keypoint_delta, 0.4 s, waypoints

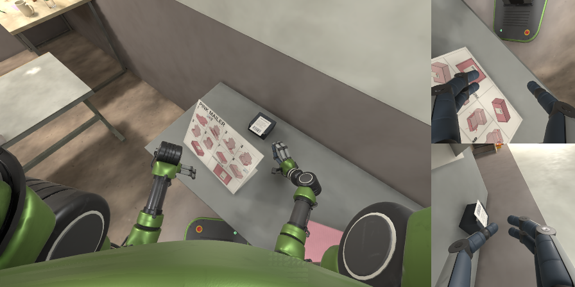R 285 790 397, -33 4 94, 6 -100 7, 16, tips 0 -17 146, 12 16 147, -12 16 146. L -147 803 257, 34 94 -2, -94 34 6, 82, tips 0 51 145, 12 -48 147, -12 -49 146. Base. Camera 971, 0 89 46, 100 0 0

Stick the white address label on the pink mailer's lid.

R491523520494508498496490499t500494500i500506500m500506500 L498501501496501500504497499t500500501i500501500m500500500
